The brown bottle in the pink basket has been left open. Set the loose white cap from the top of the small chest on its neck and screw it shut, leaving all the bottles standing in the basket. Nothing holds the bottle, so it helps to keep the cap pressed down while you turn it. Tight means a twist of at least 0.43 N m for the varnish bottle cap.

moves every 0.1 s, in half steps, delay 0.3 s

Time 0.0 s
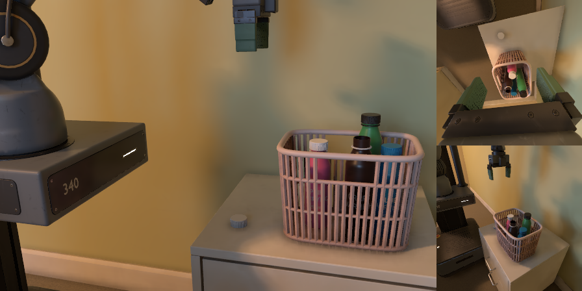C516 R516512468500600500530500595094e446430431

hold
R493518495500498500500
R483548487500494500500
R476570480500482500500
R474576478500470500500
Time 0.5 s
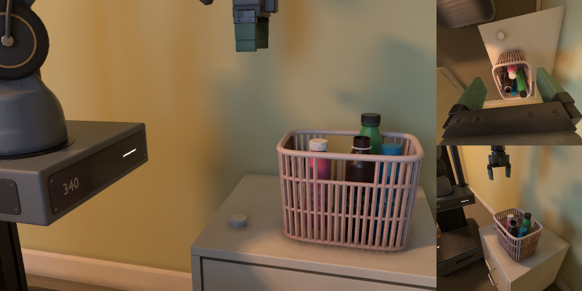C516 R516512468500600500530500595094e446430431

R474576480500462500500
R476576482500460500462
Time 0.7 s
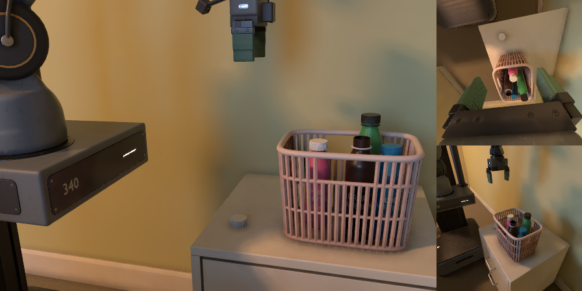C516 R514518466500600500527500596094e446430431

R478576484500460500500
R480578484500460500500
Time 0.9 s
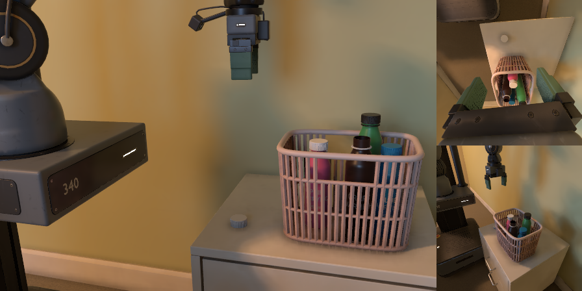C516 R511526464500600500515500599094e447430431

R485578487500460500500
R487580489500462500500
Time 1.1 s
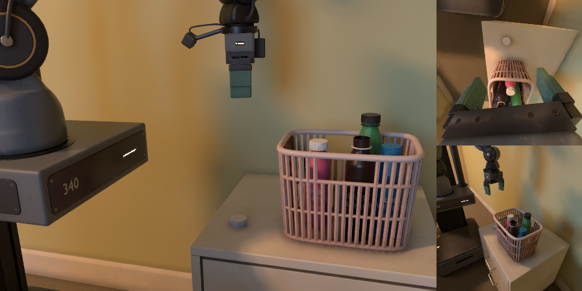C516 R509534462500600500500500600094e449431432

R489578493500462500500
R492578495500460500500
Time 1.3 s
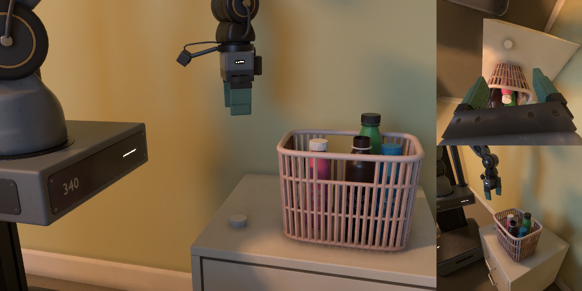C516 R507543460500600500485500599077e452433433

R494578497500460500500
R496580498500460500500
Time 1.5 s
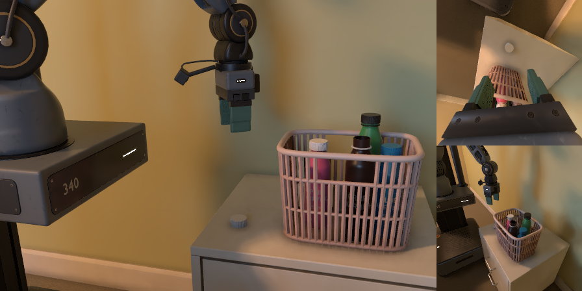C516 R505551460500600500472500596059e456435435

R500578500500460500500
R500576502500460500500
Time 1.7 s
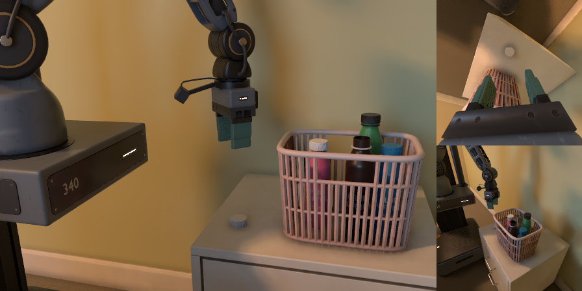C516 R505559459500600500458500591056e460439437

R502576504500460500500
R502576504500460500500
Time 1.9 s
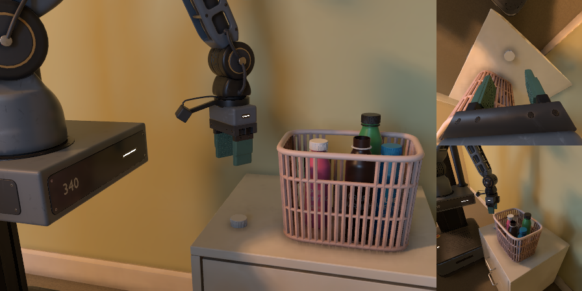C516 R504568459500600500445500584056e465443439

R503570506502464498500
R503560506502470498500
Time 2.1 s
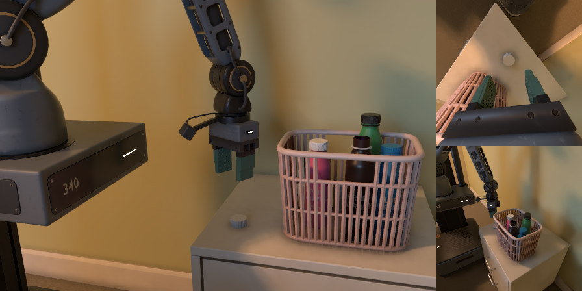C516 R505574459500600500437500577056e470448442

R502540504500480500500
R502518500500490500500
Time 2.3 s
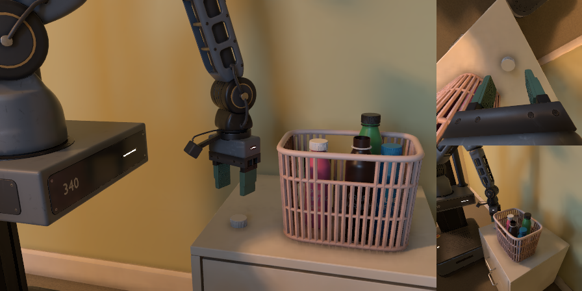C516 R505584460499600500424500565056e475454444

R500502500
hold
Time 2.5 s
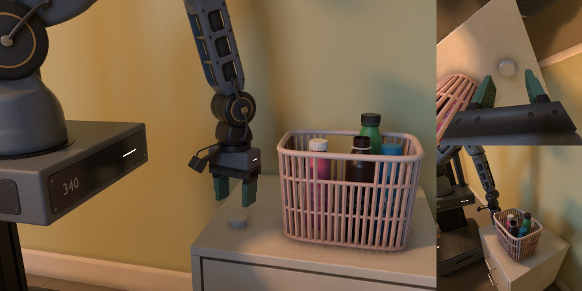C516 R505590460500600500418500557056e478460446

hold
hold
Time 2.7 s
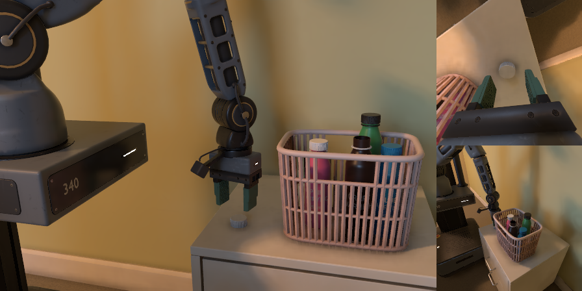C516 R505591460500600500416500554056e479462447

R502512498
R504524496
R504532496
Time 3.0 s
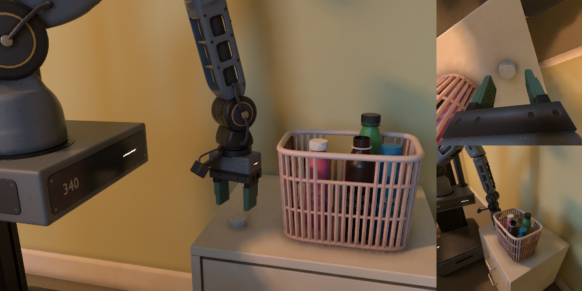C516 R505591460500600500416500555056e479462447

R504532498
R502530498
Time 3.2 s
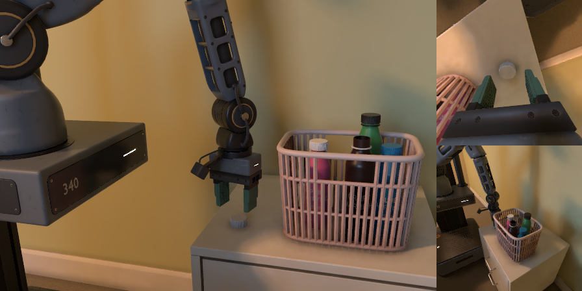C516 R505592460500600500416500555056e479462447

R502524498
R500518500
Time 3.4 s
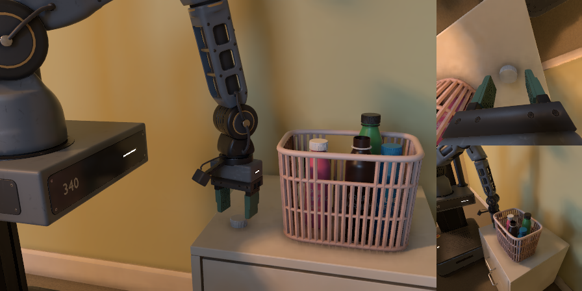C516 R506596460500600500416500555056e481465447

R500512500
R500506500
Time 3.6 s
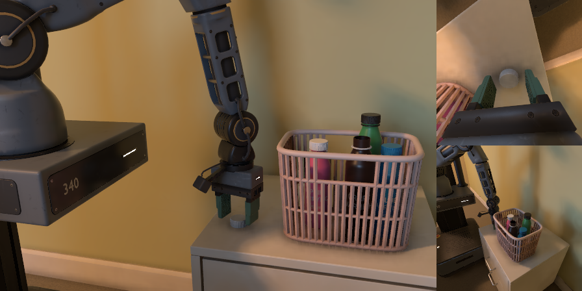C516 R506598460500600500416500555056e482468448

hold
hold
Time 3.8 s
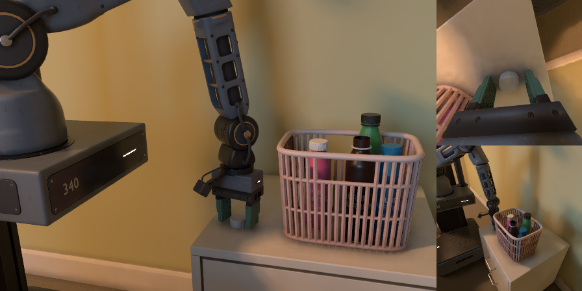C516 R506601460500600500416500555056e483470448

R500500500500500500460
R500500500500500500460
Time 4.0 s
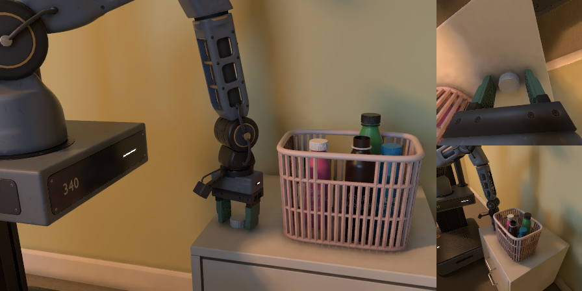C516 R506601460500600500416500555056e483470448

R500500500500500500460
hold
R500500500500500500460
R500500500500500500462
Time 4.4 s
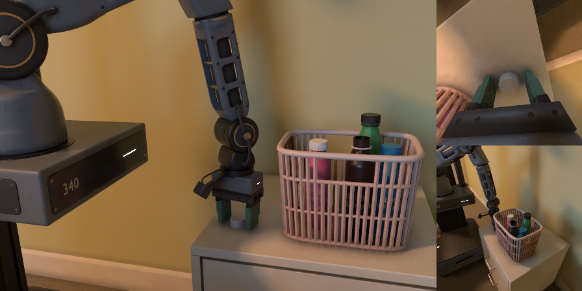C516 R506601460500600500416500555052e483470448

hold
hold
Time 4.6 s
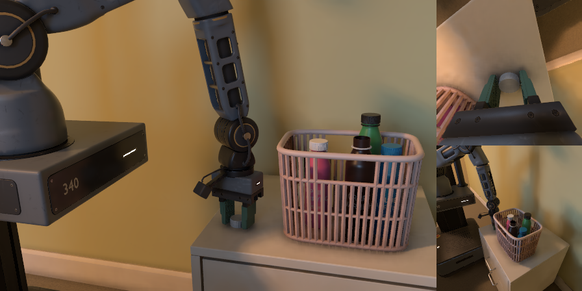C516 R506601460500600500416500555038e483470448

hold
hold
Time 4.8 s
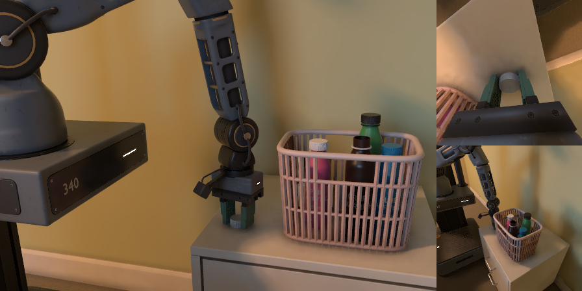C516 R506601460500600500416500555035e483470448

R500464500500486500500
R500428498500472500500
R502408498500462500500
R504404496498460502500
R508400495498460502500
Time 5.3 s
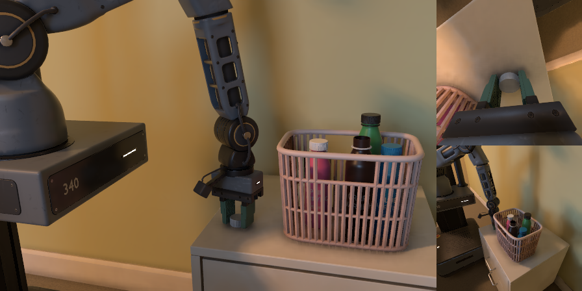C516 R506599460500600500414500552035e483468448

R513398493500460500500
R519398490500460500500
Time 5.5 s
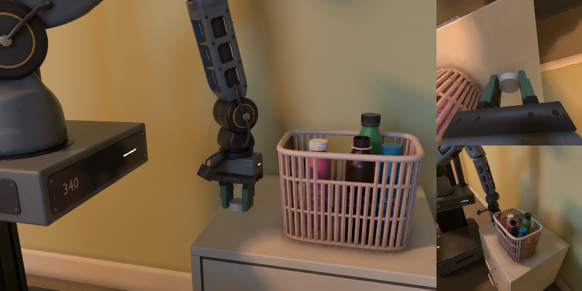C516 R506589459501600500408500540035e479460446

R527396488500460502500
R541396484500460502500
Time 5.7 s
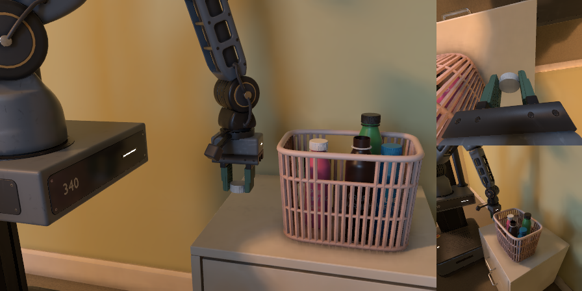C516 R507581459500600500405500530035e474453443

R552402479500462500500
R568410474498464500500
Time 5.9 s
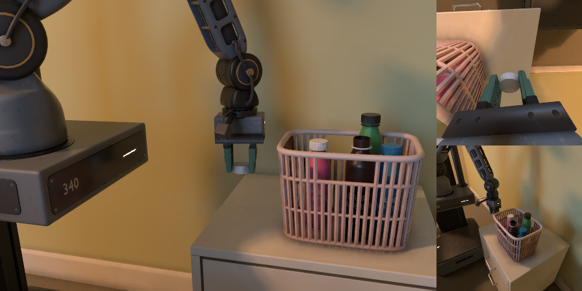C516 R508571458500600500401500516035e469446439

R580424469498466500500
R593440466500466500500
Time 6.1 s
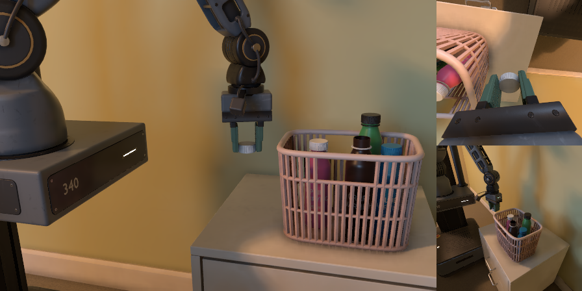C516 R511560457500600500400500501035e464441436

R599456463500466500500
R607472462500466500500
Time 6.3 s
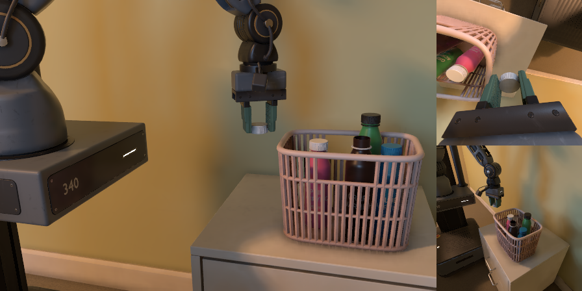C516 R519547454500600500401500484035e462439433

R609486462500466500500
R602498469500466500500
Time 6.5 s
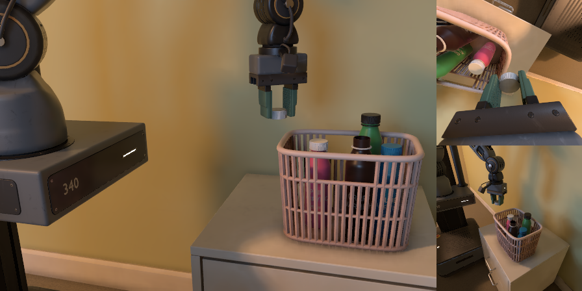C516 R528541450500600500404500472035e464439430

R592506474500468498500
R577512483500474498500
